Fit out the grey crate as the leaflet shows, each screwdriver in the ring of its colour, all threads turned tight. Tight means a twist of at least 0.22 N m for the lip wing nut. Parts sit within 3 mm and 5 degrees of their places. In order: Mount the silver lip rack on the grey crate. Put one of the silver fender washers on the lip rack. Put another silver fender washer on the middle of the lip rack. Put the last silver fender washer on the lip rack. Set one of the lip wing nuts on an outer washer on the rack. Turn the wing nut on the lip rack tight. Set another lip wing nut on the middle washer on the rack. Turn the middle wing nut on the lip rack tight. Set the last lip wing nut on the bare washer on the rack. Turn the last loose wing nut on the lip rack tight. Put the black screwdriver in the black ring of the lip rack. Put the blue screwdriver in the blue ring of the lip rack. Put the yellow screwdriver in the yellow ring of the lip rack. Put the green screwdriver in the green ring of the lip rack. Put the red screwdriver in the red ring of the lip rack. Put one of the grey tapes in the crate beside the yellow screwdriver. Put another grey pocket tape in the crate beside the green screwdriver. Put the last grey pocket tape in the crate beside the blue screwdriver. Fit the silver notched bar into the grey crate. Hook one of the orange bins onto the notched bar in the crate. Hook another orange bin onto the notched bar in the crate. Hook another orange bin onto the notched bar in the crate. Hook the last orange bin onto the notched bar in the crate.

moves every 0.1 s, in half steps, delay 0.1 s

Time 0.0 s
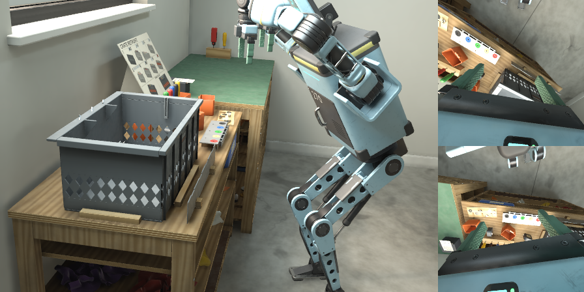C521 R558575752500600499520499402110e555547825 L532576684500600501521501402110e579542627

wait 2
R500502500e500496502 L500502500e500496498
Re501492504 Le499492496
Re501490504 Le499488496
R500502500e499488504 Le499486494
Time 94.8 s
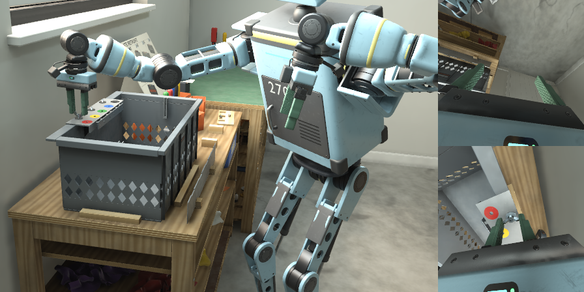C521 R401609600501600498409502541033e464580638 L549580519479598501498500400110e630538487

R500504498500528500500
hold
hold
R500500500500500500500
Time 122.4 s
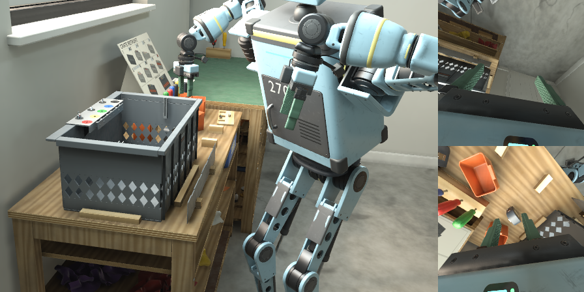C521 R477626734499600499563500423044e541526745 L549580518479598501498500400110e630537487

R562552609502526498500
R562550607500526498500
R562550605500524500500
R562550607502526500500e515524506
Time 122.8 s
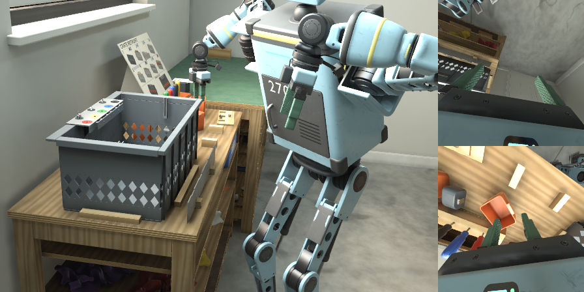C521 R491637758500600499547499412044e549532746 L549580518479598501498500400110e630537487

R562550607502526500500e509530509
R560550605502524500500
R560550607502524500500
R562552607500522498500
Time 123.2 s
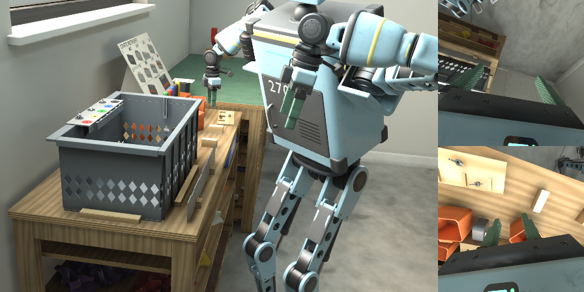C521 R504649782500600500530500405044e552542748 L549580518479598501498500400110e630537487

R557550598500516498500
R549548586502510500500
R536544564502506500500
R519538536
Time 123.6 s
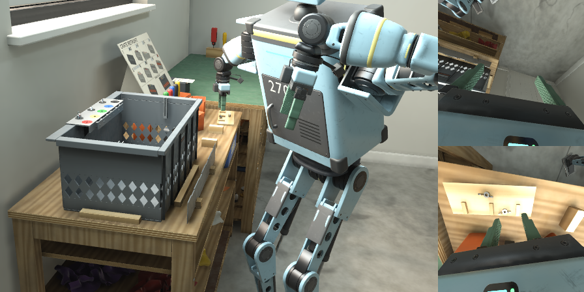C521 R515659800500600500521500402044e553559750 L549580519479598501498500400110e630537487

R506524515
hold
hold
hold
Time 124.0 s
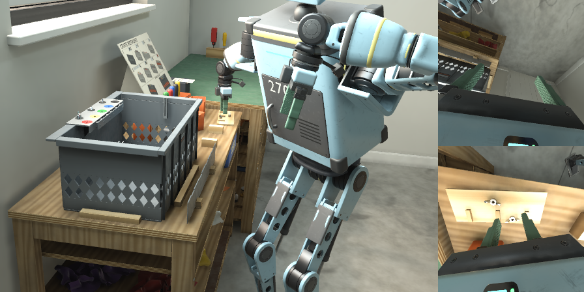C521 R516662802500600500521500402044e552562750 L549580518479598501498500400110e630537487

hold
R488512498500502500500
R479524497500504500500
R483528496500504500500
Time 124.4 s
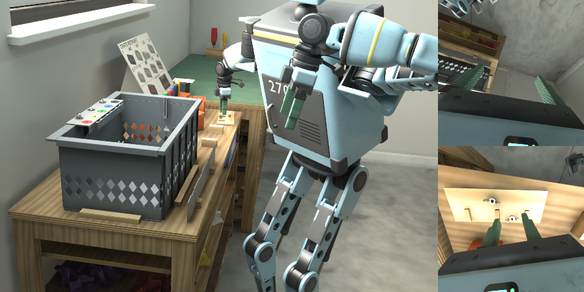C521 R513664802500600500520500402044e550565750 L549580518479598501498500400110e630537487

R494524499
R498514500
R500504500
hold
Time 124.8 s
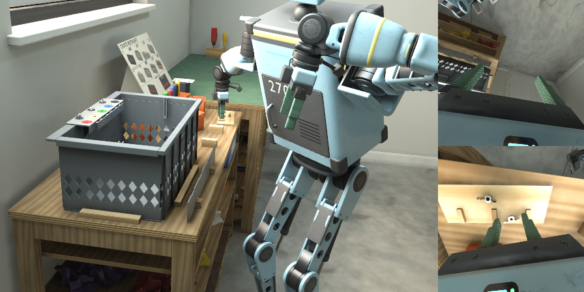C521 R513668802500600500518500402044e549567750 L549580518479598501498500400110e630537487

R500500500500500500476
hold
hold
hold
